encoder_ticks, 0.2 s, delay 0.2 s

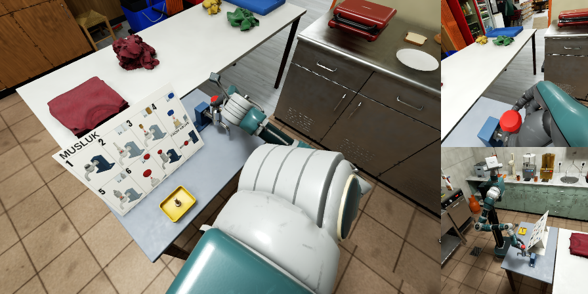R joints -30 35 31 122 3 -65 110, 394 -515 208, 71 -4 -71, -5 -100 0, 21, tips 15 21 124, 15 70 125, 6 45 63, -10 42 56, -22 42 51. Torso joints 821. Base. Head -57 57. Camera 88 -64 729, 29 -45 -84, -84 -54 0
1706,2443,2400,3439,2079,1309,3302,21,15,21,124,15,70,125,6,45,63,-10,42,56,-22,42,51,821,0,0,2048,1397,2699

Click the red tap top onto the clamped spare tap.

1706,2440,2400,3436,2074,1314,3303,5,17,39,120,17,52,120,6,45,63,-10,42,56,-21,42,51,821,0,0,2048,1397,2698
